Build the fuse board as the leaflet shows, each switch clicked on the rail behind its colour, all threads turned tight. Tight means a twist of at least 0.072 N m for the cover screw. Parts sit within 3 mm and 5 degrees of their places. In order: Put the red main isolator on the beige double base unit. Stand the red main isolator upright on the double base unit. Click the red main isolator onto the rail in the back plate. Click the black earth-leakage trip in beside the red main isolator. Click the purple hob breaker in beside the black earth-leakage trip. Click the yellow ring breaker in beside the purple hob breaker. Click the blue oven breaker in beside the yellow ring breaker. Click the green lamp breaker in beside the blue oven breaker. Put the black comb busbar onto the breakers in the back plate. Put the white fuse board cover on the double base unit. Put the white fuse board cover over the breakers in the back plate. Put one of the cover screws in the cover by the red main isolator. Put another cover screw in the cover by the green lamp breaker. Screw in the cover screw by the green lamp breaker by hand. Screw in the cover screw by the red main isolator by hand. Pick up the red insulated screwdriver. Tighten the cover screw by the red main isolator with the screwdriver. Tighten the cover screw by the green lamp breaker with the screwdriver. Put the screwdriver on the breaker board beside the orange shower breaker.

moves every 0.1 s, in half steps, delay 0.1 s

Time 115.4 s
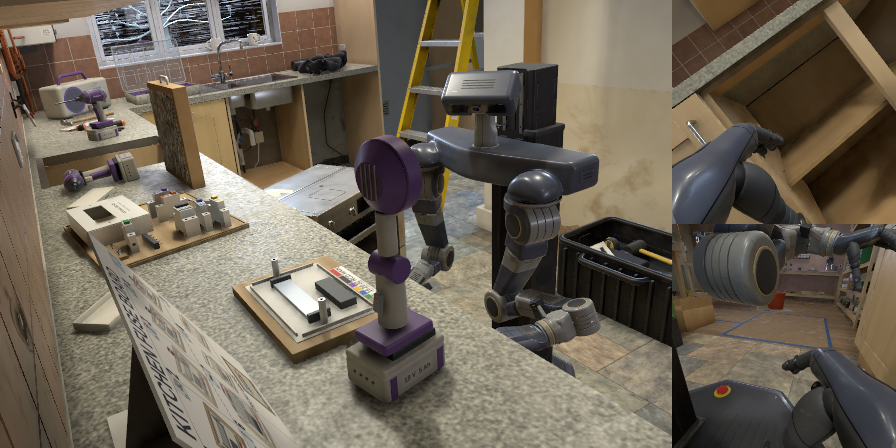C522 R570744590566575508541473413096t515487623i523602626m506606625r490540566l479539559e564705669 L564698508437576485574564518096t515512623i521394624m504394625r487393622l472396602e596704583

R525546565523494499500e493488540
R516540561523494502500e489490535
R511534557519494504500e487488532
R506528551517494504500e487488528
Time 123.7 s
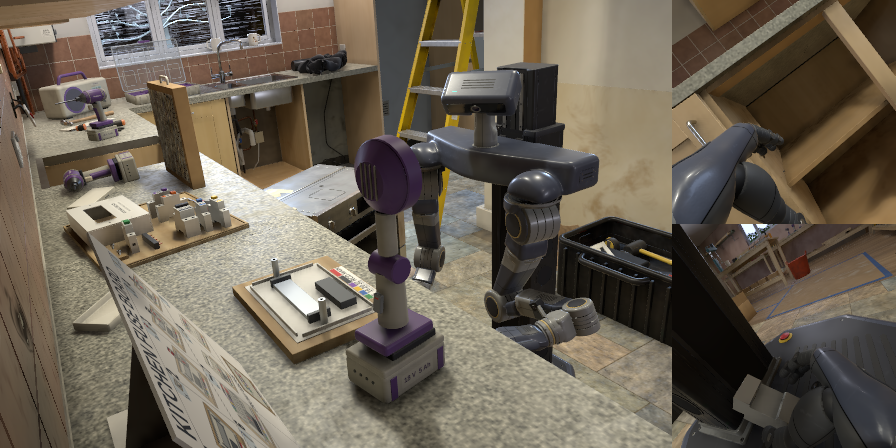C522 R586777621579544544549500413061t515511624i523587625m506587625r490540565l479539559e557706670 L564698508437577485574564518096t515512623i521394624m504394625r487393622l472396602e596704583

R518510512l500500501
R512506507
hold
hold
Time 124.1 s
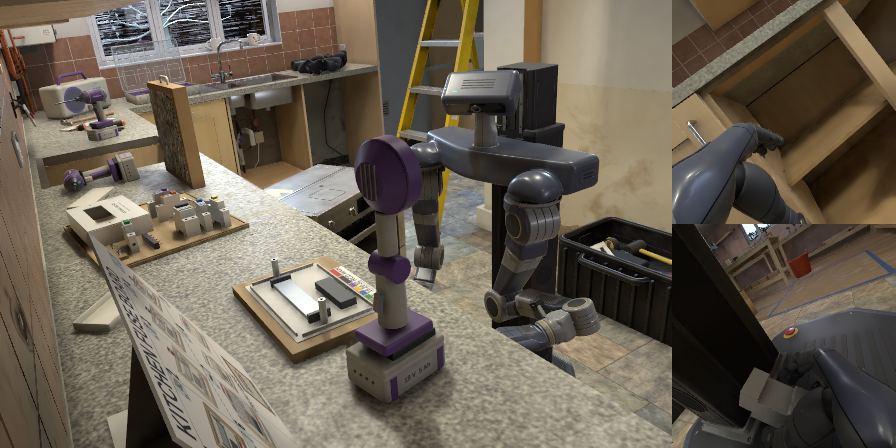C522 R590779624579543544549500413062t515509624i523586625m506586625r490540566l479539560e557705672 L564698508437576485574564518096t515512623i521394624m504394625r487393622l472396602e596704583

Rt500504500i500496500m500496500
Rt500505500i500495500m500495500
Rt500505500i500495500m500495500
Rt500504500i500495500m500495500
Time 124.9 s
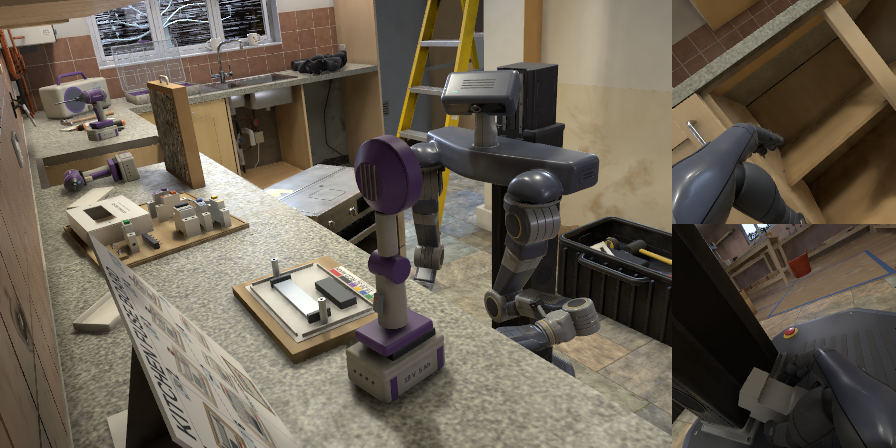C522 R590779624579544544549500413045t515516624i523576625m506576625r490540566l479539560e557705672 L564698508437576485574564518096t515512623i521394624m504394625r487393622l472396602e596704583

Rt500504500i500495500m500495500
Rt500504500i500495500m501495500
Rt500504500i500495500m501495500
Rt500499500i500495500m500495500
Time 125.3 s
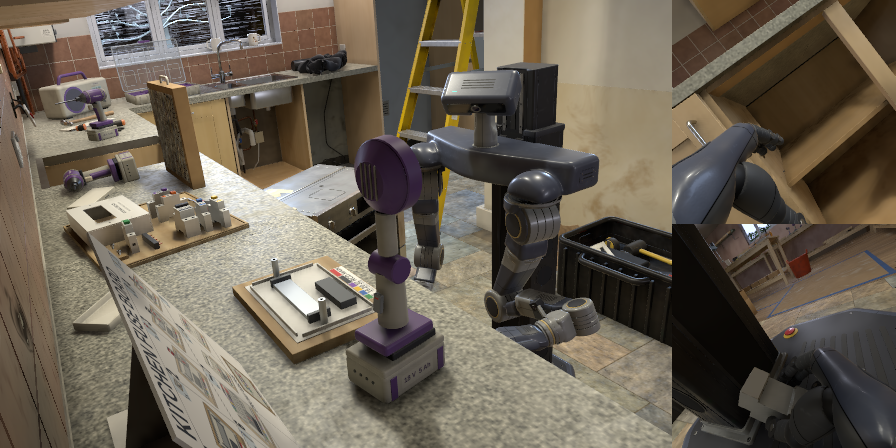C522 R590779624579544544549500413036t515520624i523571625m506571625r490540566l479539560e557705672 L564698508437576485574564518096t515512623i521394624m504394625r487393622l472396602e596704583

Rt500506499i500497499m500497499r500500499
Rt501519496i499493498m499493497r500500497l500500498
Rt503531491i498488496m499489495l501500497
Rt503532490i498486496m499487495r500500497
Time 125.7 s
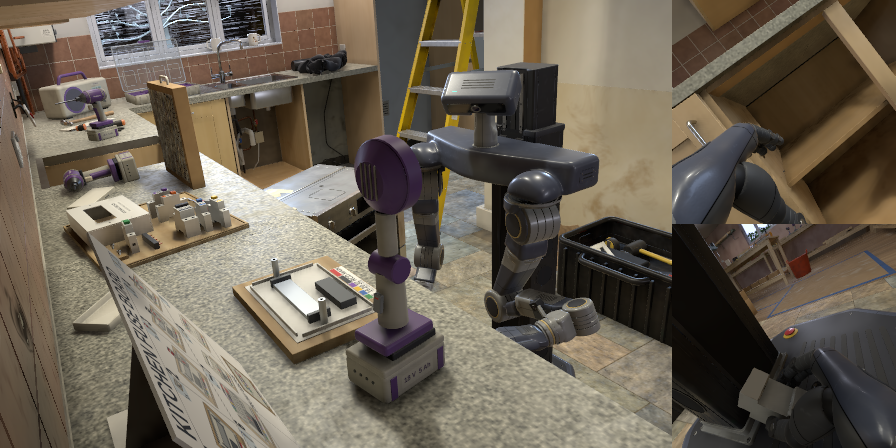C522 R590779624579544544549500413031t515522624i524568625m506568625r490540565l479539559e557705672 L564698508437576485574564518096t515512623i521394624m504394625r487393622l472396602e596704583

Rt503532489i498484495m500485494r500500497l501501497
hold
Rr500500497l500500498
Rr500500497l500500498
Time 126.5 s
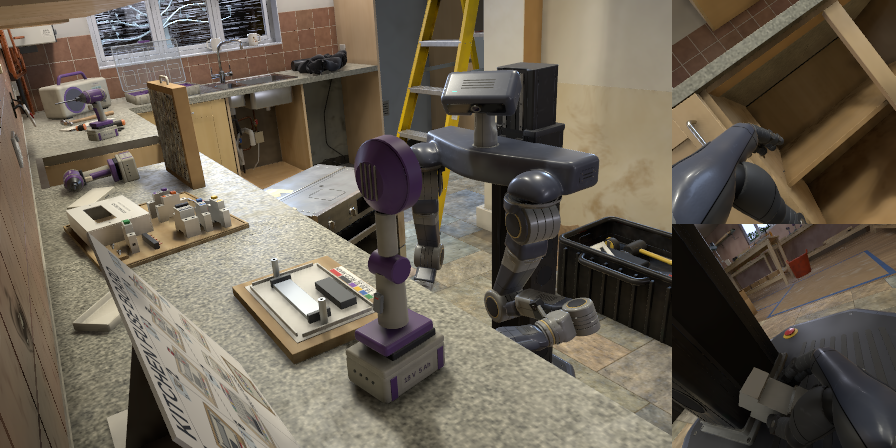C522 R590778624579544544549500413030t515523624i523568625m507568625r490541558l479541553e557705672 L564698508437576485574564518096t515512623i521394624m504394625r487393622l472396602e596704583

R479462490498500504500r500501499l500501498
R473458484497500507500
R465456480495500510500e498494518
R460456478493500514500r500501499
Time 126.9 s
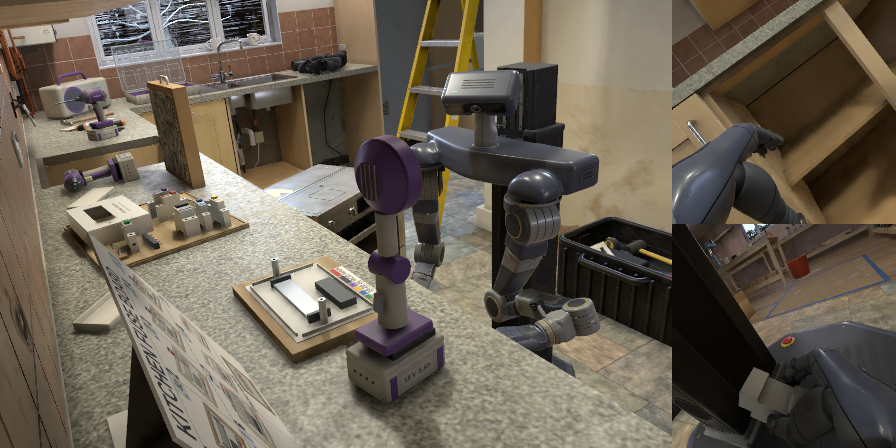C522 R584770621577548543548500413030t515523624i523568625m507568625r490542557l478542551e558704675 L564698508437576485574564518096t515512623i521394624m504394625r487393622l472396602e596704583

R459454477491500515500
R459456477491500515500
R459456477491500515500
R462458477493500514500
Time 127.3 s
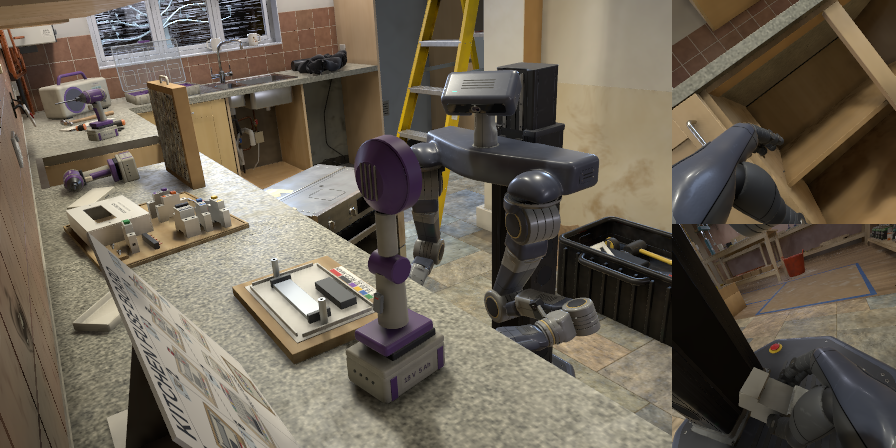C522 R575761615570560539548500413030t515523624i523568625m507568625r490543556l478542551e558703678 L564698508437576485574564518096t515512623i521394624m504394625r487393622l472396602e596704583

R477474486
hold
hold
hold
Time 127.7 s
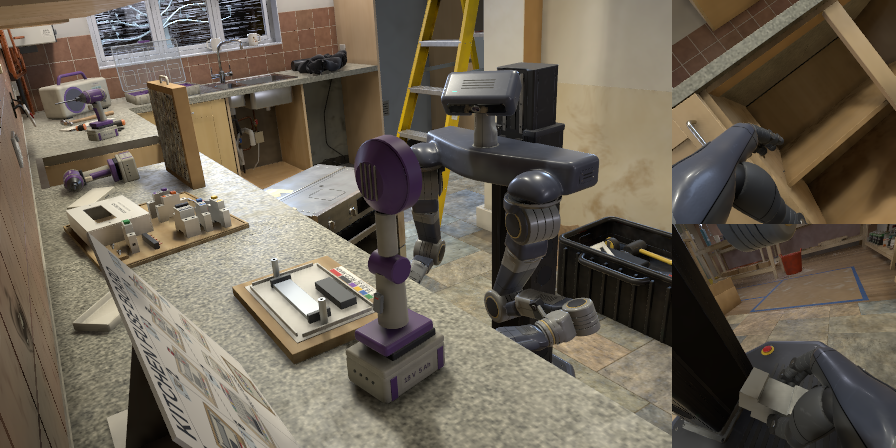C522 R570756613567564537548500412030t515523624i523568625m507568625r490543556l478542551e558703678 L564698508437576485574564518096t515512623i521394624m504394625r487393622l472396602e596704583

R500498500
R500494500 L501496502
R500490500498500501500e497490502 L501490502e500490500
R501484502e497482502 L502482499e500482500
R501478502e498476501 L502478499e500476500
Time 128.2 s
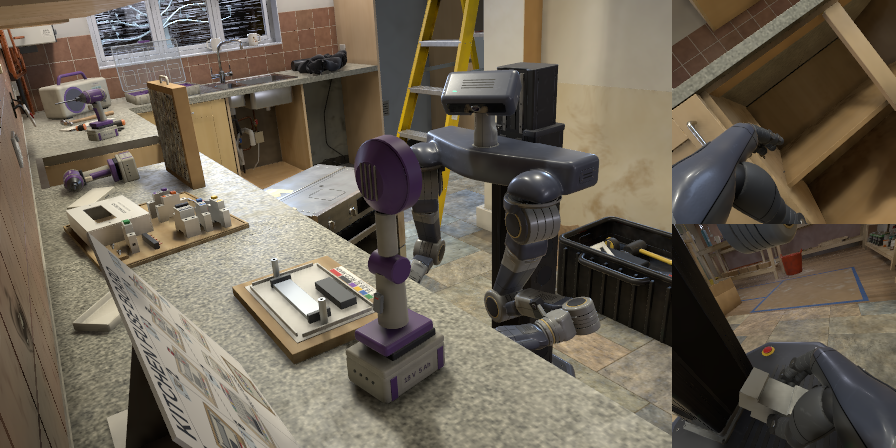C522 R570755613567564537548500413030t515523624i523568625m507568625r490543556l478542551e558702678 L564697508437577485574564518096t515512623i521394624m504394625r487393622l472396602e596703583

R500472500e499472498 L500472500e500472500
R500466500e499466498 L501466502e498464501
R500460500e499462498 L501460502e500460500
R500454500e500460500 L500454500e502460499
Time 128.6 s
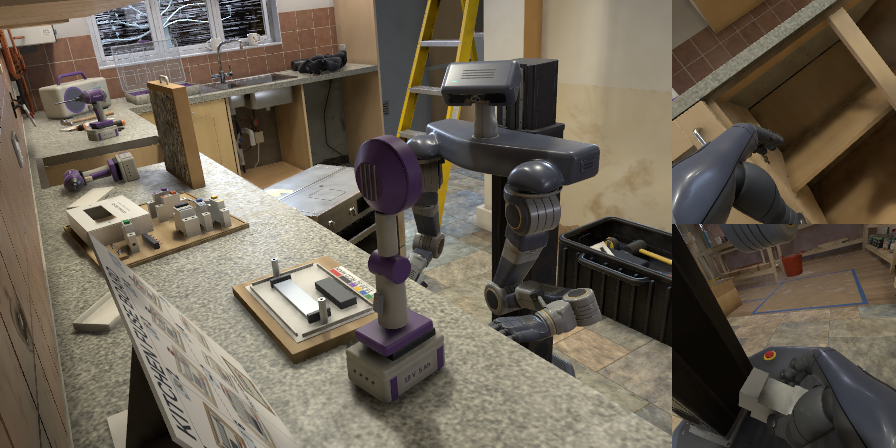C522 R570750613567564537549500413030t515523624i523568625m507568625r490543556l478542551e558696678 L564692508437576485574564518096t515512623i521394624m504394625r487393622l472396602e595697583

R500448500e501458502 L500448500e502462496
R501452502e501460502 L503452501e501460497
R503456501e500460500 L503458501e500460500
R502460499e499460498 L500460500e500460500
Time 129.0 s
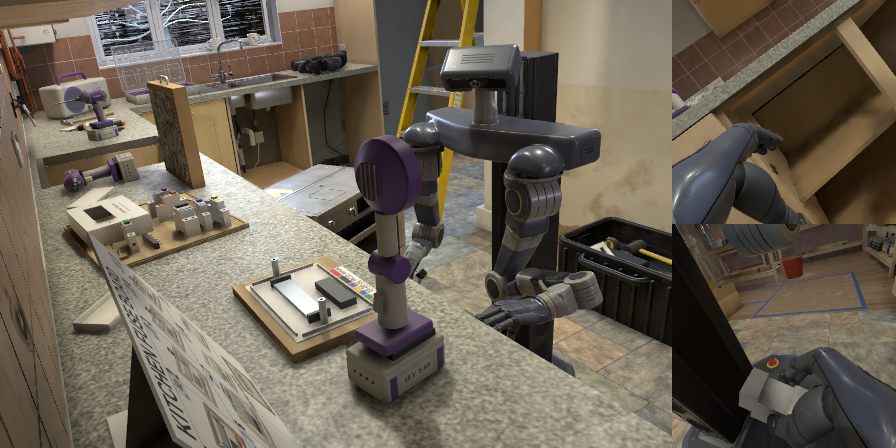C522 R570739613567564537548500413030t515523624i523568625m507568625r490543556l478542551e558687679 L564680508437577485574564518096t515512623i521394624m504394625r487393622l472396602e596688583

R500460500e499460498 L500460500e498460501
R500460500e499460498 L501460502e498458501
R500458500e499460498 L501460502e501458502
R500458500e500460500 L500458500e501460502
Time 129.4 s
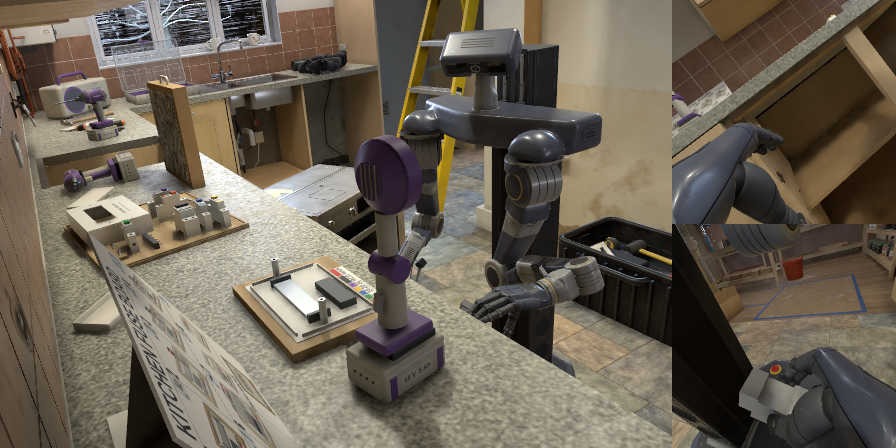C522 R570731613567564537548500413030t515523624i523568625m507568625r490543556l478542551e558678679 L564672508437577485574564518096t515512623i521394624m504394625r487393622l472396602e596679583

R500456500e500460500 L500458500e500460500
R501458502e500460500 L503460501e500460500
R501462502e501460497 L503462501e498460501
R501460502e499460498 L500458500e500460500
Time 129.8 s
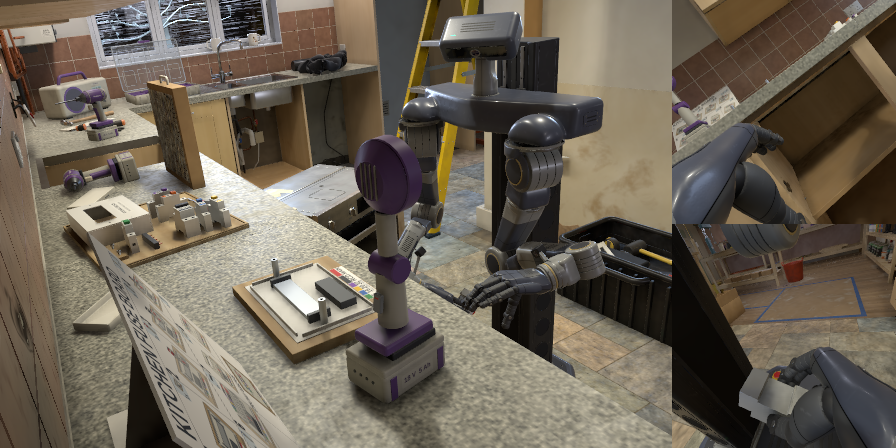C522 R570721613567564537548500413030t515523624i523568625m507568625r490543556l478542551e558669679 L564663508437577485574564518096t515512623i521394624m504394625r487393622l472396602e596670583

R500458500e499460498 L500458500e500460500
R500460500e499460498 L501460502e498460501
R500462500e499460498 L501462502e499460503
R500458500e500460500 L501458502e500460500
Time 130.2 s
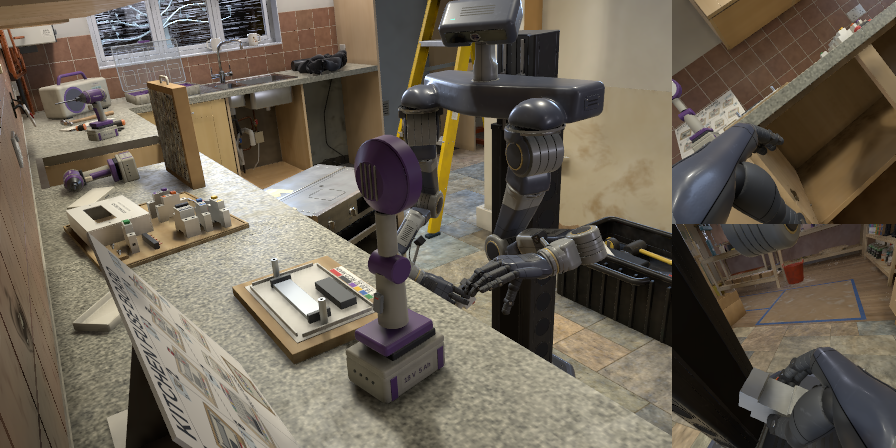C522 R570711613567564537548500413030t515523624i523568625m507568625r490543556l478542551e558660679 L564653508437577485574564518096t515512623i521394624m504394625r487393622l472396602e596661582

R500456500e500460500 L501458502e500460500
R503458501e500460500 L502460499e500460500
R503460501e499460498 L502460499e500460500
R500458500e499460498 L501458502e500460500
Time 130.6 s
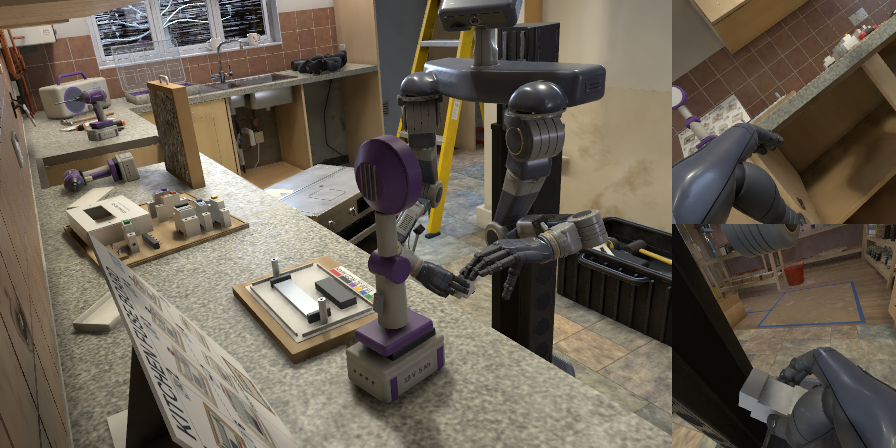C522 R570703613567564537548500413030t515523624i523568625m507568625r490543556l478542551e558651679 L564645508437577485574564518096t515512623i521394624m504394625r487393622l472396602e596652583

R500458500e499460498 L501458502e500460500
R500460500e501460497 L501460502e501460502
R501460502e502460499 L500460500e500460500
R501460502e500460500 L500460500e500460500
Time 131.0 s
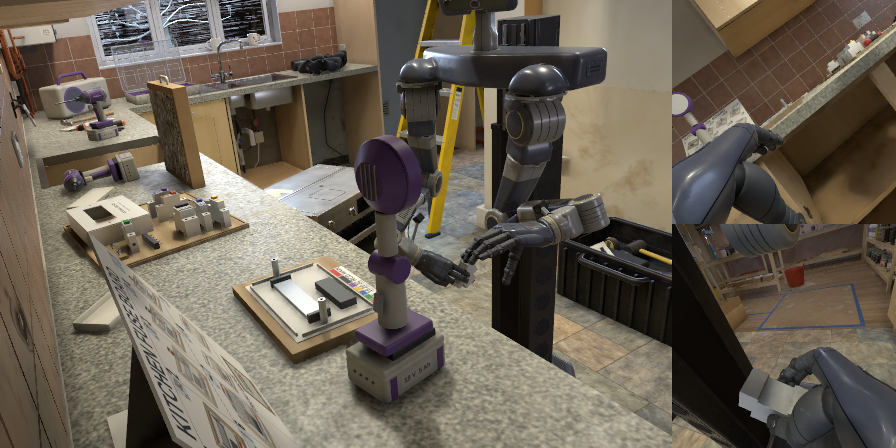C522 R570693613567564537548500413030t515523624i523568625m507568625r490543556l478542551e558642679 L564635508437577485574564518096t515512623i521394624m504394625r487393622l472396602e596643583

R501458502e499460498 L503458501e500460500
R500458500e499460498 L503458501e500460500
R500458500e499460498 L501458502e500460500
R502462499e499460498 L500462500e499460503
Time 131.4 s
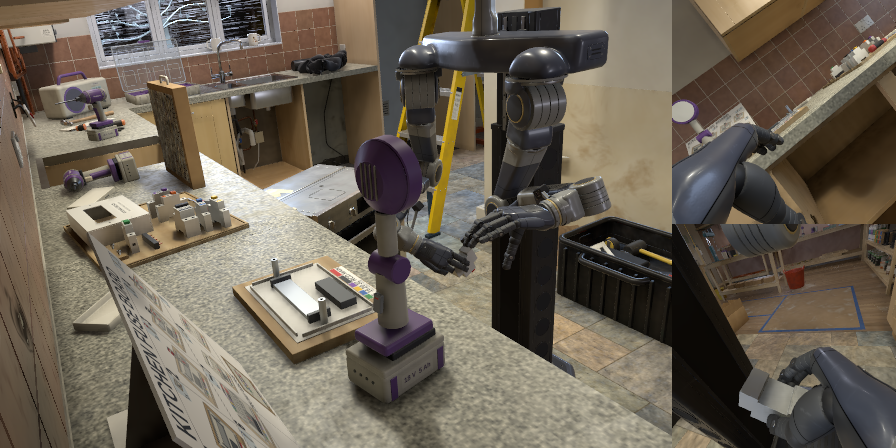C522 R570685613567564537548500413030t515523624i523568625m507568625r490543556l478542551e558632679 L564627508437577485574564518096t515512623i521394624m504394625r487393622l472396602e596634582

R501460502e499460498 L500460500e500460500
R501458502e499460498 L501460502e500460500
R500458500e499460498 L503460501e498460501
R500458500e499460498 L503458501e500460500
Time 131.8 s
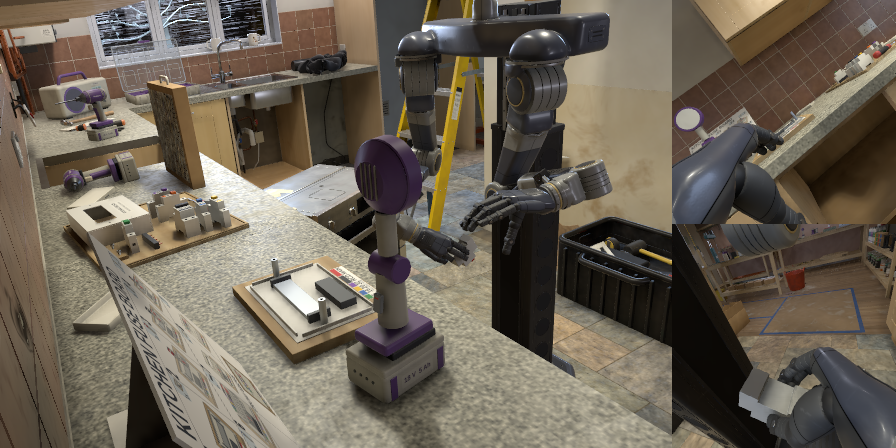C522 R570675613567564537549500413030t515523624i523568625m507568625r490543556l478542551e558624679 L563617508437577485574564518096t515512623i521394624m504394625r487393622l472396602e596625583

R500460500e499460498 L501460502e500460500
R503458501e500460500 L501460502e500460500
R503458501e500460500 L501460502e500460500
R501460502e499460498 L500460500e500460500
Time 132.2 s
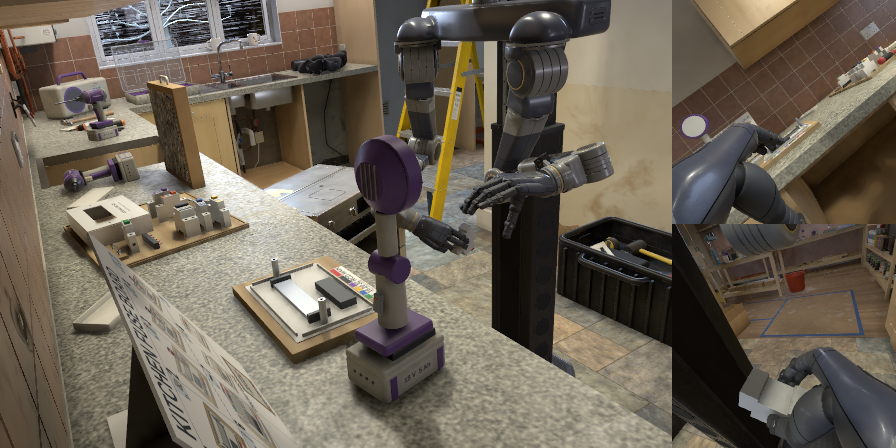C522 R570666613567564537549500413030t515523624i523568625m507568625r490543556l478542551e558615679 L564608508437577485574564518096t515512623i521394624m504394625r487393622l472396602e596616583

R500466500e500462496 L500464500e499458503
R500470500e498462494 L503470501e499458506
R500476500t504531489i499484495m498484494e498470497 L503478501e499466506
R501484502e499482498 L501484502e498480501
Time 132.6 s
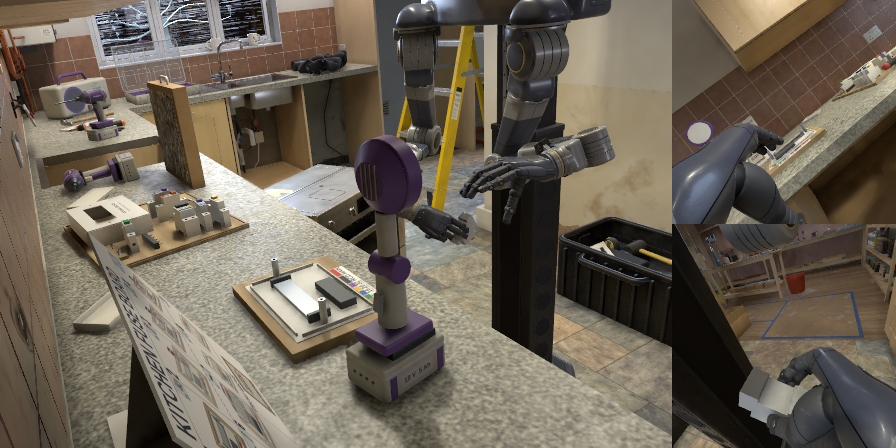C522 R570660613567564537548500413030t515523624i523568625m507568625r490543556l478542551e558606678 L563601508437577485574564518096t515512623i521394624m504394625r487393622l472396602e596607583

R501490502e500492500 L501488502e500492500
hold
hold
hold
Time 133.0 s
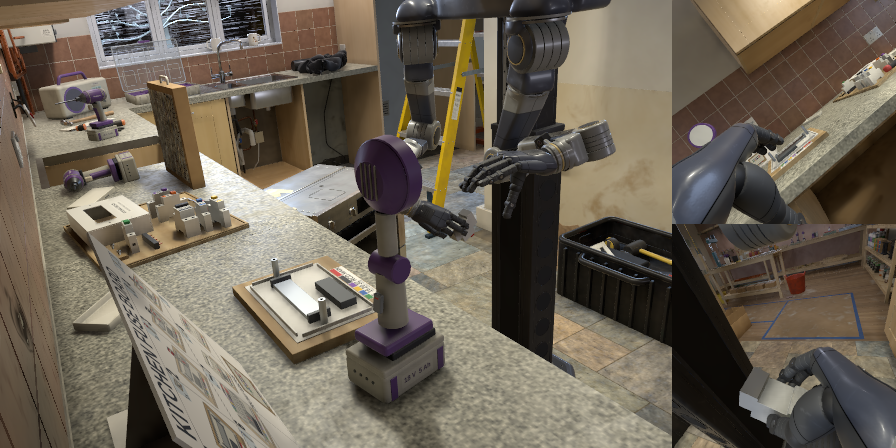C522 R570657613567564537549500413029t515523624i524568625m505568625r490543556l478542551e558603678 L564598508437577485574564518096t515512623i521394624m504394625r487393622l472396602e596604583

R502490499m500485495e499494498 L500492500e500494500
R502478499e499480498 L500480500e500480500
R501464502e500466500 L503464501e500466500
R501452502e501458502 L503452501e501460497
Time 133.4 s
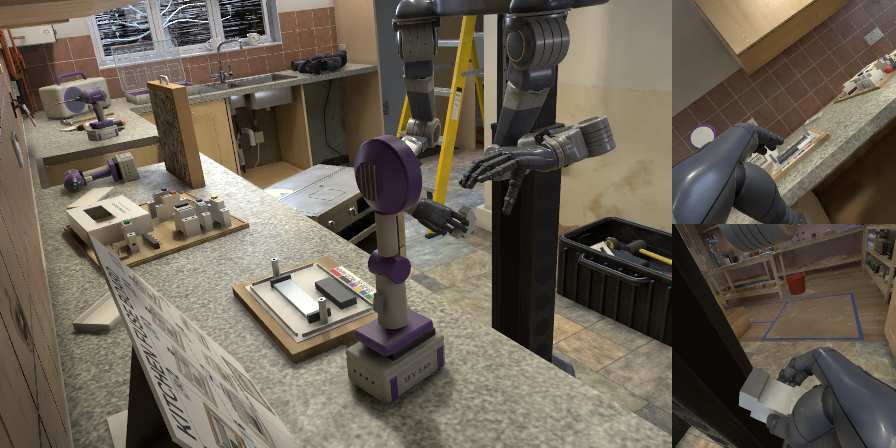C522 R570653613567564537548500413030t515523624i524568625m505568625r490543556l478542551e558601678 L563595508437577485574564518096t515512623i521394624m504394625r487393622l472396602e596602583

R501446502e501458502 L501448502e501460494
R500452500e500460500 L501454502e501460497
R500460500e499460498 L501458502e500460500
R501460502e499460498 L501460502e500460500
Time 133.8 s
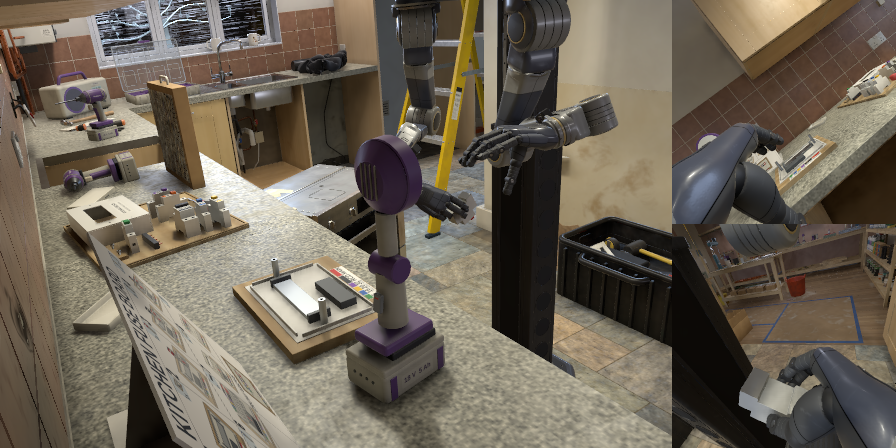C522 R570643613567564537548500413029t515523624i524568625m505568625r490543556l478542551e558592679 L564584508437577485574564518096t515512623i521394624m504394625r487393622l472396602e596593583

R501466502e499462498 L501468502e498458504
R503482501e500472496 L503482501e499468506
hold
hold
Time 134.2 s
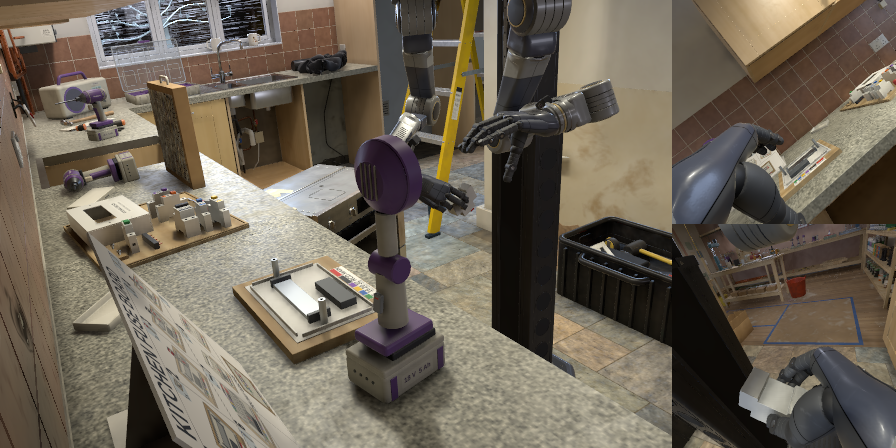C522 R570637613567564537549500413029t515523624i524568625m505568625r490543556l478542551e558584678 L564579508437577485574564518096t515512623i521394624m504394625r487393622l472396602e596585583

hold
hold
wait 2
R502498499500498500500
R504500495499496503500
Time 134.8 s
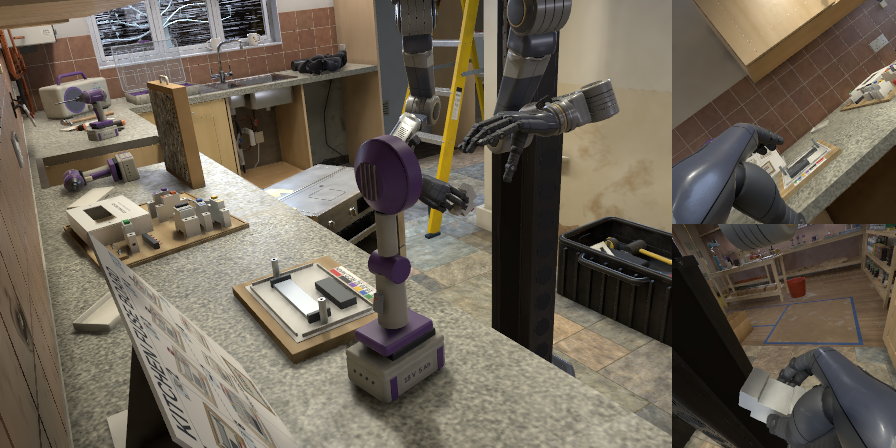C522 R570637613567564537549500413029t515523624i524568625m505568625r490543556l478542551e558584678 L564579508437576485574564518096t515512623i521394624m504394625r487393622l472396602e596585583

R507500488498496504500
R509500485495496508500e508504490
R510502482495494510500e512504485
R508502476493492512500e508506483
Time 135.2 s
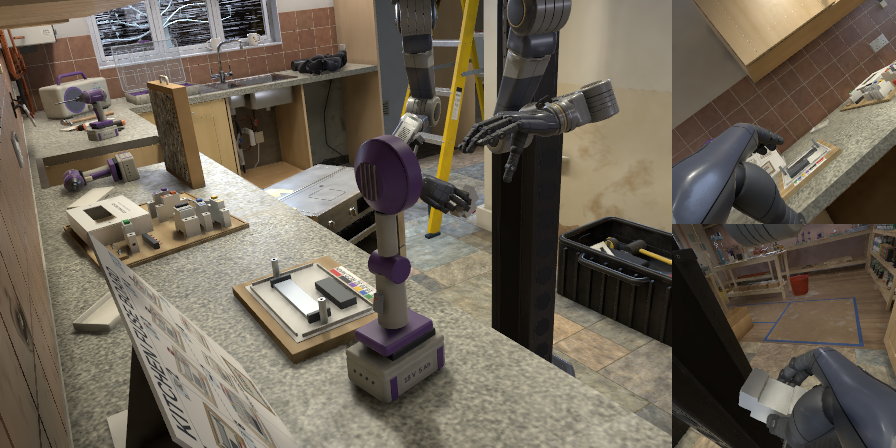C522 R572638610563568538552500414029t515523624i524568625m505568625r490543556l478542551e558585677 L564579508437577485574564518096t515512623i521394624m504394625r487393622l472396602e596585583

R504502469488492515500e507506481
R495502463485496521500e508504483
R485502455481498526500e511504484
R473500451480502532500e514502489
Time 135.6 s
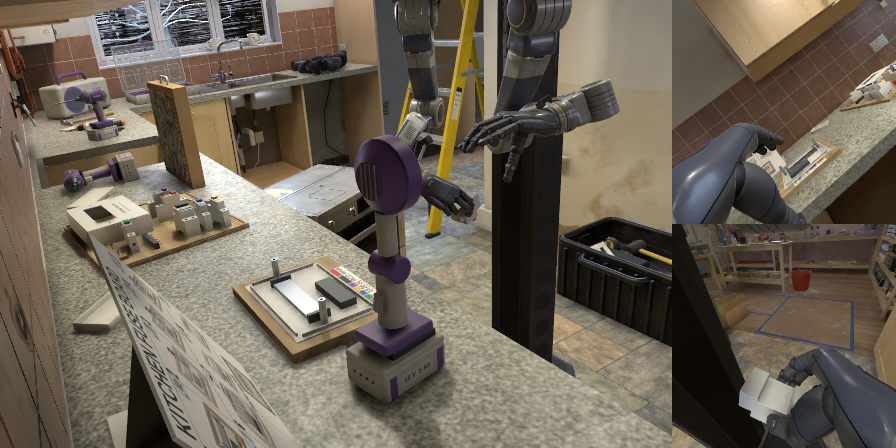C522 R571639602551579534556500417029t515523624i524568625m505568625r490543556l478542551e560586673 L564579508437577485574564518096t515512623i521394624m504394625r487393622l472396602e596585583

R459496448476510540500e519498497
R445492445472520545500e529494508
R436488449472528549500e534490516
R432484453476532551500e534486519
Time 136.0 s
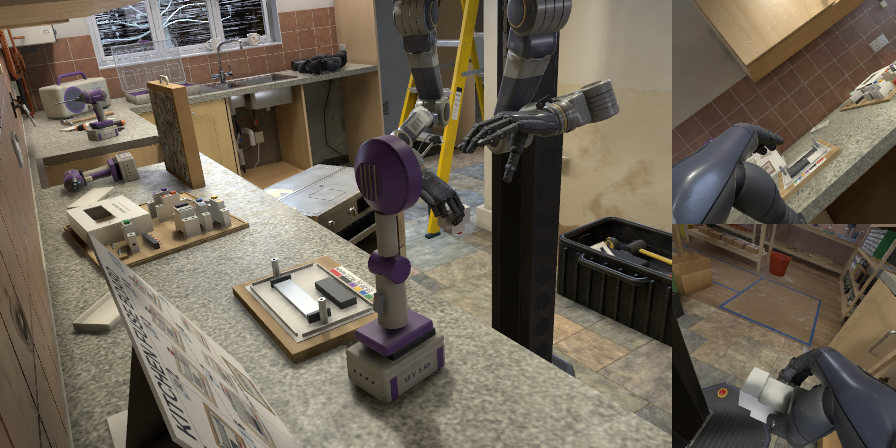C522 R559639589525596513547500411029t516523624i524568625m505568625r490543556l478542551e564585672 L564579508437577485574564518096t515512623i521394624m504394625r487393622l472396602e596585583

R433482460480534551500e531486518
R438480466484534546500t502531489m500485493e526488514
R444480472488532541500e518492510
R450480478492528536500e512494504
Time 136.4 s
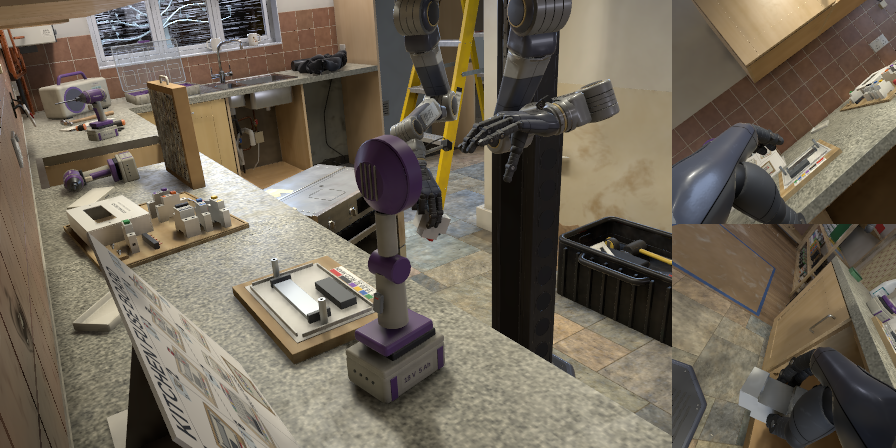C522 R543636580490600498523501403029t516523624i524568625m506568625r490543556l478542551e571583675 L564579508437576485574564518096t515512623i521394624m504394625r487393622l472396602e596585583

R455480482495526532500
R458480482497524528500
R459480484497524525500
R457478485498524527500
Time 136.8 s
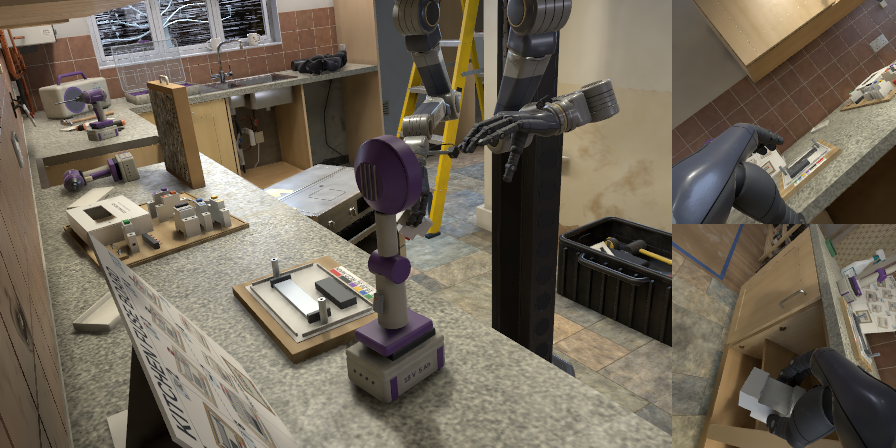C522 R533632576470595499505501400029t515523624i524568625m506568625r490543556l478542551e573582674 L564579508437576485574564518096t515512623i521394624m504394625r487393622l472396602e596585583

R454476484501524528500
R449472483504526528500
R438464481505532530500
R428456480507536533500e445524445
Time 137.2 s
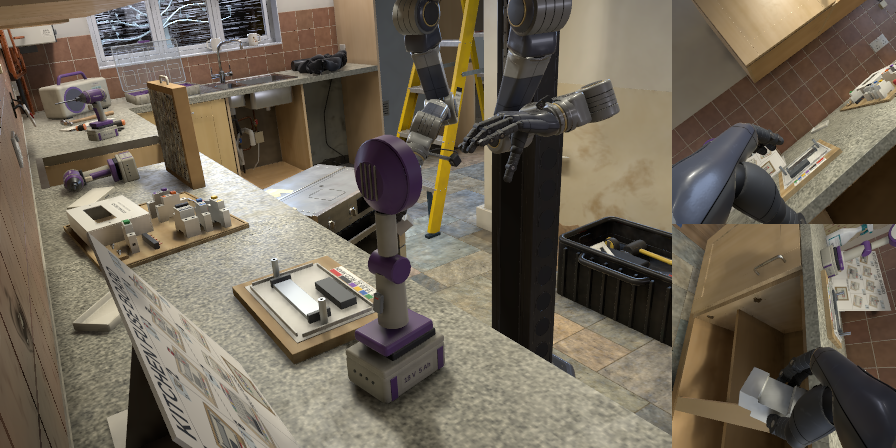C522 R520626572449586510483501401029t515523624i524568625m506568625r490543556l478542551e570585669 L564579508437576485574564518096t515512623i521394624m504394625r487393622l472396602e596585583

R427452483509532532500e432520442
R435452487508528528500
R443454489507524522500
R448456493507520519500e418502450
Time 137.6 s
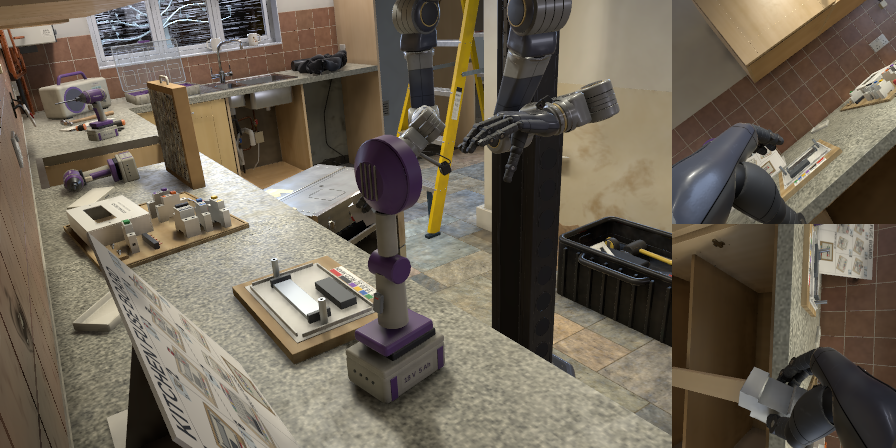C522 R504615569436571528460500408029t515523624i524568625m506568625r490543556l478542551e555589657 L564579508437577485574564518096t515512623i521394624m504394625r487393622l472396602e596585583

R453456494508518516500e419494455
R453456497509516513500e424488456
R457456497508514512500e431484459
R458454498508514512500e435482461
